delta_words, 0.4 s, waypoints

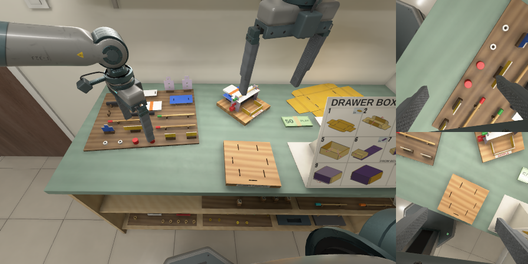R 174 250 365, 0 100 0, 97 0 24, 128. L -200 440 405, 0 100 0, -70 0 71, 128. Base. Camera 576, 0 76 65, 100 0 0

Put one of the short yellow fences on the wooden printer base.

R right 1 tipaway 0 L right 1 B504523468
